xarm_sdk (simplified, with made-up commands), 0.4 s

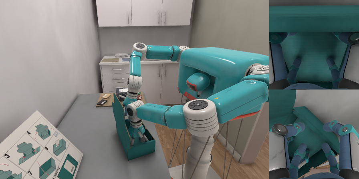R 506 -70 898, 23 3 -97, -97 -1 -23, 50, tips 0 -32 123, 31 0 123, 0 32 123, -32 0 123. L 493 69 815, 0 -1 -100, 65 76 0, 86, tips 0 50 123, 49 0 123, 0 -49 123, -48 0 124. Base. Camera 647 620 1374, -24 -89 -40, -96 27 -1
right.set_servo_cartesian([505.5, -70.2, 898.1, -166.5, 1.5, -88.8])
right.set_gripper_position(338)
right.move_thumb(0.0, -31.7, 123.0)
right.move_index(31.3, 0.0, 123.3)
right.move_middle(0.0, 31.9, 123.3)
right.move_ring(-31.6, 0.0, 123.2)
left.set_servo_cartesian([492.6, 68.8, 815.3, -179.7, 0.3, 139.6])
left.set_gripper_position(577)
left.move_thumb(0.0, 49.7, 123.0)
left.move_index(49.0, 0.0, 122.8)
left.move_middle(0.0, -49.4, 123.5)
left.move_ring(-48.0, 0.0, 123.5)
base.move(0.0, 0.0, 0.0)

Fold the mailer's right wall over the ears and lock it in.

right.set_servo_cartesian([493.3, -74.4, 888.9, -179.2, 0.1, -85.6])
right.set_gripper_position(339)
right.move_thumb(0.0, -32.1, 123.1)
right.move_index(31.6, 0.0, 123.3)
right.move_middle(0.0, 31.7, 123.8)
right.move_ring(-31.2, 0.0, 123.4)
left.set_servo_cartesian([492.3, 68.8, 813.0, -179.7, 0.0, 139.6])
left.set_gripper_position(579)
left.move_thumb(0.0, 49.5, 123.0)
left.move_index(49.4, 0.0, 122.8)
left.move_middle(0.0, -49.2, 123.5)
left.move_ring(-48.3, 0.0, 123.0)
